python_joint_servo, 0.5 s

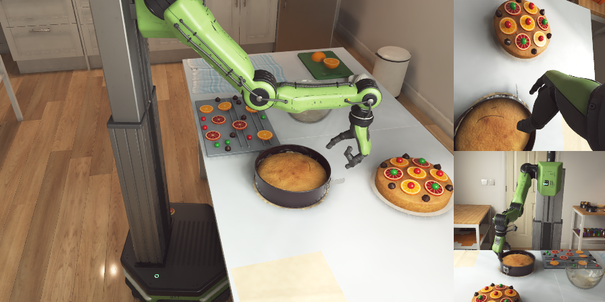R joints 39 6 58 -98 19, 556 -209 155, -58 18 -79, 71 -36 -60, 46, tips 15 5 124, 16 88 125, 6 43 74, -10 41 66. Torso joints 834. Base. Camera 249 -1185 907, -3 80 -61, 100 3 0
arm.servo_j([0.673, 0.097, 1.009, -1.716, 0.339])
arm.gripper.move(0.046)
arm.move_thumb(0.015, 0.005, 0.124)
arm.move_index(0.016, 0.088, 0.125)
arm.move_middle(0.006, 0.043, 0.074)
arm.move_ring(-0.010, 0.041, 0.066)
torso.move(0.834)
base.move(0.000, 0.000, 0.000)

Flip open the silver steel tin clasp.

arm.servo_j([0.636, 0.050, 0.967, -1.628, 0.371])
arm.gripper.move(0.045)
arm.move_index(0.015, 0.087, 0.125)
arm.move_middle(0.006, 0.044, 0.075)
arm.move_ring(-0.010, 0.040, 0.067)
